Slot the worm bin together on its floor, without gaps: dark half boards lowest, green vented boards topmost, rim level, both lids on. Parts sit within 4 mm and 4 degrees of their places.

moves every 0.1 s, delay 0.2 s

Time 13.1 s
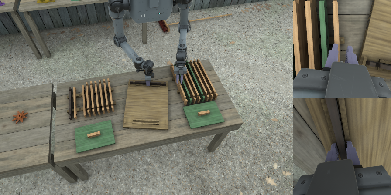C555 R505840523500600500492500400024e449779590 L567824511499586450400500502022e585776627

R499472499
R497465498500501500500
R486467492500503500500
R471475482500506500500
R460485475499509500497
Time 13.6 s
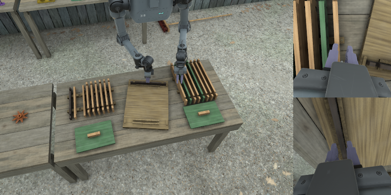C555 R502825521501600499490499401024e457779596 L567824511499586450400500502022e585776627

R456493472499510499500
R455497471499510499500
R454499471499510500500
R453500472498510500500
R453500473498511499500
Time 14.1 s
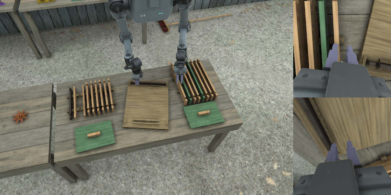C555 R478821507502600498472499404021e463778594 L567824511499586450400500502022e585776627

R452500474499511499500
R452500475499511500500
R452500475498511500500
R451500477498511499500
R450500479499511499500
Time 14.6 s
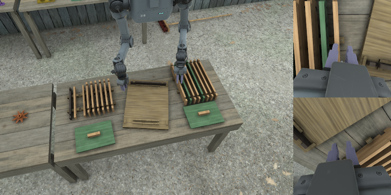C555 R452821493503600495453497412021e463779583 L567824511499586450400500502022e585776627

R450500479499512499500
R449500480498512500500
R448500482498512500500
R448500485499513499500
R448500486499513499500
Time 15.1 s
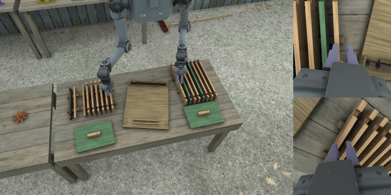C555 R423821483504600492435497424021e456778569 L567824511499586450400500502022e585776627

R448500487499513499500
R447500489498513499500
R447500491498513499500
R447500493499513499500
R446501496499514499500
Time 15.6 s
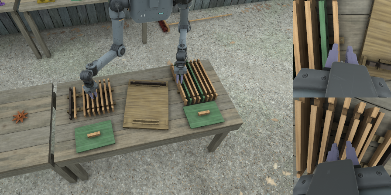C555 R394821477505599488418498443021e444774556 L567824511499586450400500502022e585776627

R446502498498514499500
R447504501498514499500
R447505503499514499500
R449509504499514499500
R453516504499512500500
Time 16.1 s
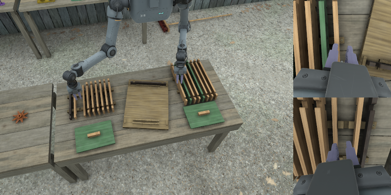C555 R365823477505599485406499467021e426768549 L567824511499586450400500502022e584776627

R465521504499509500500
R481521503499506500500
R493516501
R500508500
R500502500
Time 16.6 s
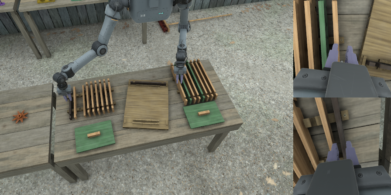C555 R349833479503598483402500481021e414761547 L567824511499586450400500502022e585776627

R500500500
hold
R500505500
R500514499
R500518499
R500519500
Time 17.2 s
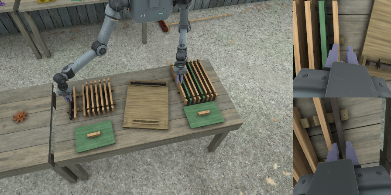C555 R349835479503598483402500481021e413760546 L567824511499586450400500502022e585776627

R500514501
R500507501
R500502500
hold
R500499500500500500479
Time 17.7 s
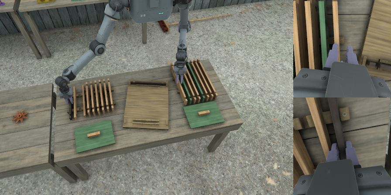C555 R349842479503598483402500481021e411759546 L567824511499586450400500502022e585776627

hold
hold
R500501500
hold
hold
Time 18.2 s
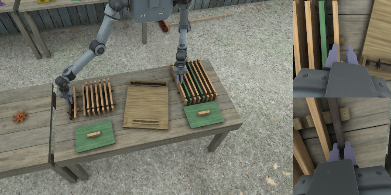C555 R349842479503598483402500481013e411759546 L567824511499586450400500502022e585776627

R500495500
R500485500
R501475500
R502468499500499499500
R507471497500497499500
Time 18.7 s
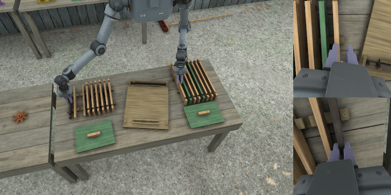C555 R349835479503598483402499481013e413761547 L567824511499586450400500502022e585776627

R515480494500495500500
R528487490500493500500
R539488487500490500500
R546486485500488500500
R548486484500487500500
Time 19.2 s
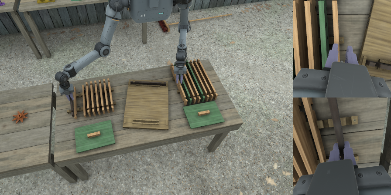C555 R360824475505598483405500470013e422765547 L567824511499586450400500502022e585776627

R549489483500486499500
R549494483500486499500
R550498483500486500500
R550500484500486500500
R550501484500487499500
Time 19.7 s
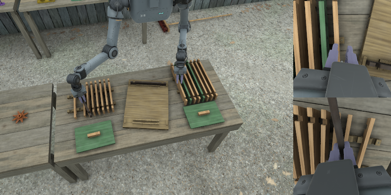C555 R387819465509599485415500447013e436769545 L567824511499586450400500502022e585776627

R550500483500487499500
R550500483500486500500
R549500483500486500500
R550500484500486499500
R550500484500486500500
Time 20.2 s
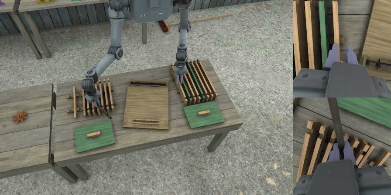C555 R415820455513599488432500426013e445769543 L567824511499586450400500502022e585776627

R550500483500486500500
R550500483500487499500
R549499484499487499500
R548500484499487500500
R543502486500488500500
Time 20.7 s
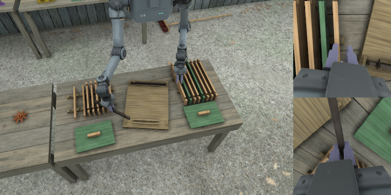C555 R442820446516598492454500411013e451766538 L567824511499586450400500502022e585776627

R536505488500490500500
R527512491500492500500
R520522494500495499500
R513526496500497499500
R508524497500498500500
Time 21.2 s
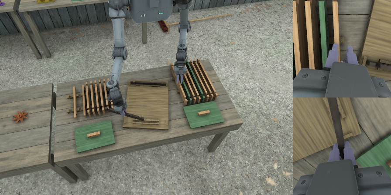C555 R460825440517598495470500405013e453761531 L567824511499586450400500502022e585776627

R504516498
R501507499499499500500
R500501500
hold
hold
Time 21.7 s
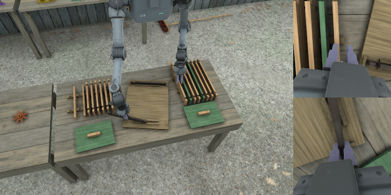C555 R462833439517598495472500404013e452759529 L567824511499586450400500502022e585776627

hold
hold
R501499499
hold
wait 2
B500500501
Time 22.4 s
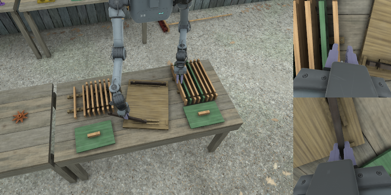C555 R463833438517598495472500404013e452759528 L567824511499586450400500502022e585776627

B500500511
R500500500 B500500528
B500500544
B500501553
B500501553
B500500543
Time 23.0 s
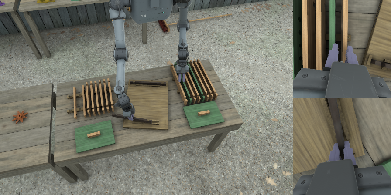C555 R479833435517598497482500402013e462759522 L576824517504586450400500492022e582776636

B500499526
hold
hold
hold
hold
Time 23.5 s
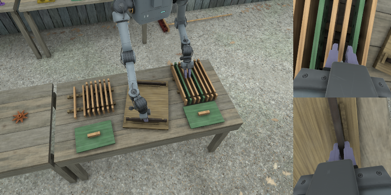C555 R498833432517598499493500400013e469759518 L585824524509586451402500481022e579776642

hold
hold
hold
R500505500
R499510501
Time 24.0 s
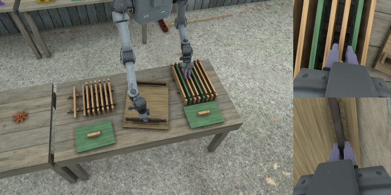C555 R498833432518598498492500400013e469759518 L585824524509586451402500482022e579776642

R499510501
R500508500
R500507499
R500507500
hold
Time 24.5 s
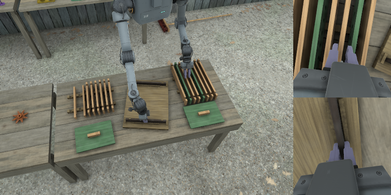C555 R498838433518598499492500400013e468758517 L585824524509586451402500482022e579776642

hold
R500502500500501500511
hold
R500502501500500500500
hold
hold
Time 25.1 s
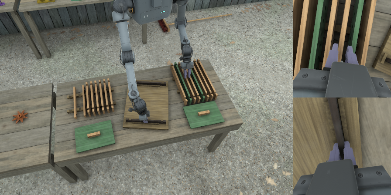C555 R498838433517598498492500400014e468757517 L585824524509586451402500482022e579776642

hold
R499500499 L500501500
L501508501
R500500500 L501516502
L501519502
L500517501
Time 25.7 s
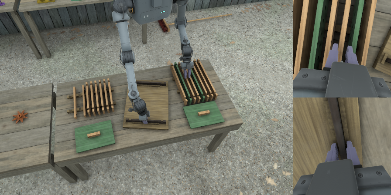C555 R497839433517598498492500400024e468757517 L586826524509586451402500482022e579776642

L500510500
hold
hold
L500500500500499500478
hold
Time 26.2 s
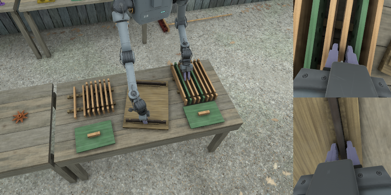C555 R498839433517598498492500400024e468757517 L586832525509586451402500482022e579776642

L500500500
hold
hold
hold
R500498500 L500498500
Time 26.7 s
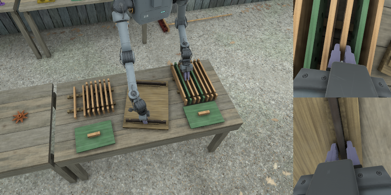C555 R498839433517598498492500400024e468757517 L586832525510586451402500481014e579776642

R500489500 L500488500
R499479500 L500476499
R494474503500503500500 L499463498500501500500
R487474506500506499500 L497455496
R473480512499511498500 L494461495
R460487517498516498497 L491473491500501500500
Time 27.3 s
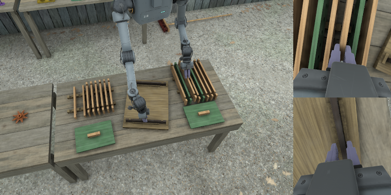C555 R496829434518598498489499401024e469762522 L585820524509587451402500481014e578777641

R453494521499519498500 L484486485500503500500
R453497520499519498500 L476495477499504500500
R454498518498518497500 L469500469499505500500
R455499518498518497500 L463500464500505500500
R453499519499519498500 L459500462500506500500
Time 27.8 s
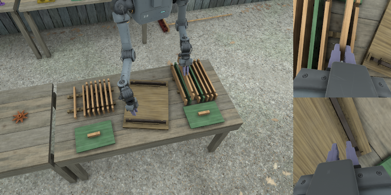C555 R474823444520597488459497409021e469772540 L576810516507587450401500486014e583778630

R453498518499519498500 L460500462500506500500
R454499519499519498500 L460501462500506501500
R454499519498519498500 L460501463499506501500
R454499519498518498500 L459502463499506500500
R454500519499518498500 L461504463500505500500
